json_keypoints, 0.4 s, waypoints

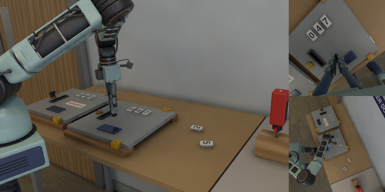R 432 150 107, -1 0 -100, -13 -99 0, 7. Base. Camera -40 -797 533, 52 78 -34, 82 -57 -7
{"arm": {"points": [432.8, 150.2, 226.9, 433.6, 163.1, 106.9, 430.0, 136.9, 107.0]}, "base": [0.0, 0.0, 0.000]}

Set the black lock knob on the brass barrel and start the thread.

{"arm": {"points": [429.5, 242.2, 232.7, 427.0, 252.4, 112.7, 430.8, 232.0, 112.7]}}
